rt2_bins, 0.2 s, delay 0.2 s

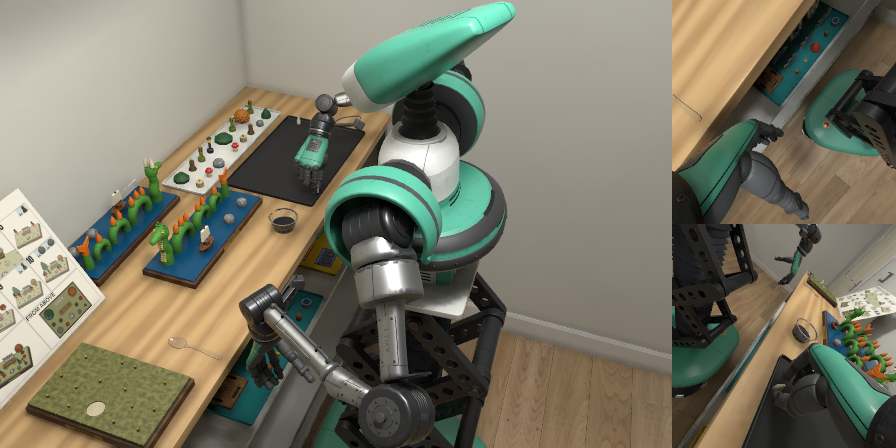R 363 -313 20, 0 6 -100, 2 100 6, 3, tips 15 33 125, 16 57 126, 7 44 74, -10 40 66, -22 39 60. L 180 268 -28, -61 10 -79, -74 26 61, 96, tips 15 12 123, 21 -106 124, 4 -106 125, -13 -107 122, -28 -104 102. Base. Camera -190 1032 1035, 27 -74 -62, -94 -35 1

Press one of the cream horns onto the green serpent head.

0 128 128 128 128 128 128 255 128 129 128 128 126 128 128 128 127 128 128 127 128 127 126 128 128 128 128 128 128 0 128 128 128 128 128 128 128 128 128 128 128 128 128 128 128 128 128 128
